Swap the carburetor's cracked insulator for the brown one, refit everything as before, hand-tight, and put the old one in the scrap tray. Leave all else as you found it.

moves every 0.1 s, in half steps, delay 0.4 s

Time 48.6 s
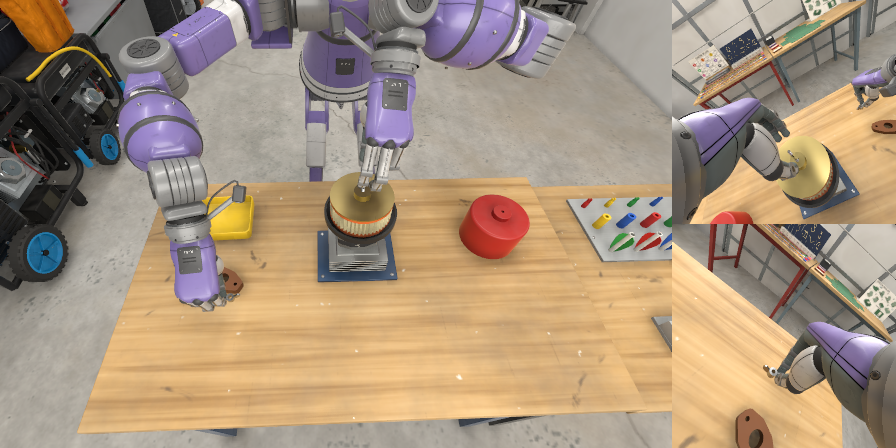C555 R450638305500600501513501401000t515538624i517551625m506546563r490543556e415585396 L513592340487599499495500600043t515482624i524424625m506424625r490460566e585568392

R500518498 L500502502
hold
hold
hold
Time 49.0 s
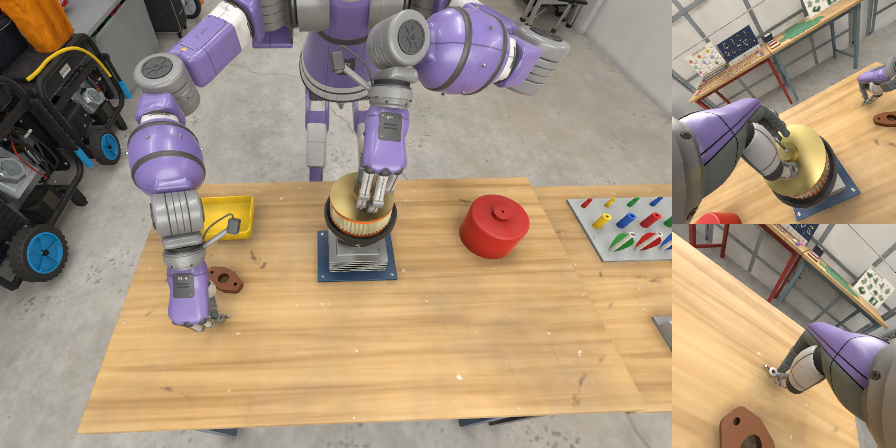C555 R443654301500600500505500400000t515538624i517551625m506546563r490543556e418592395 L513604339486599499495500600043t515482624i524424625m506424625r490460566e587576392

Rt501506498i501494498 Lt500495500i500505500m500504500
Rt500499500i500499500
Ri500501500 Lt500495500m500504500
Rt500499500i500501500 Lt500497500i500504500m500504500
Rt501499500i500502500 Lt500497500i500504500m500504500
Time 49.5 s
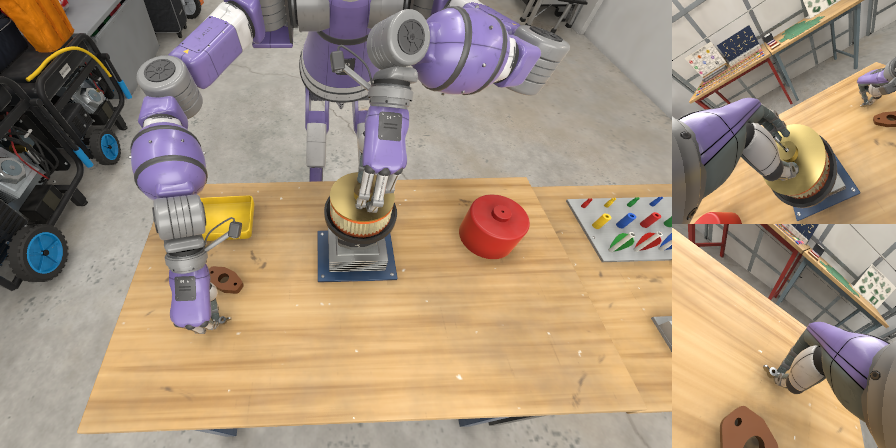C555 R443656301500600500505500400000t515538624i517551625m506546563r490543556e419593395 L513604340486599499495501600044t515482624i524424625m506423625r490460566e587576392

Rt501498500i500503500 Lt500497500i500504500m500504500
Rt500491500i498512499m500498503r500498504 Li500504500m500504500
Rt500492500i498513499m500499503r500497506 Lt500502500i500504500
Rt500495500i499509500m500500505r500497507 Li500504500m500504500
